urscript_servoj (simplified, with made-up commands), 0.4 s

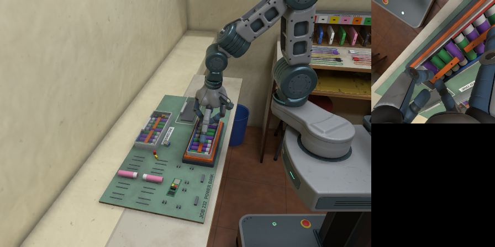R joints 60 -62 0 140 9 36 8, 411 -181 70, 8 -12 -99, 97 -20 10, 8, tips 0 -10 157, 126 0 136, 0 16 157, -20 0 125. Torso joints 562. Base. Camera 458 687 686, 4 -81 -59, -100 -2 -3
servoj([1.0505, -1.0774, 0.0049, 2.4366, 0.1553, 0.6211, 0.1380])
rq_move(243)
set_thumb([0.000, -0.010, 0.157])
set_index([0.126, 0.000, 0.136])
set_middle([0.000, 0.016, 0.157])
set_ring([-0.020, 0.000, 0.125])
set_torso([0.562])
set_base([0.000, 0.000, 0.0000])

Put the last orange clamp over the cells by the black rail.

servoj([1.0622, -1.1958, 0.0236, 2.4439, 0.2190, 0.5898, 0.2604])
rq_move(255)
set_thumb([0.000, -0.005, 0.154])
set_middle([0.000, 0.003, 0.152])
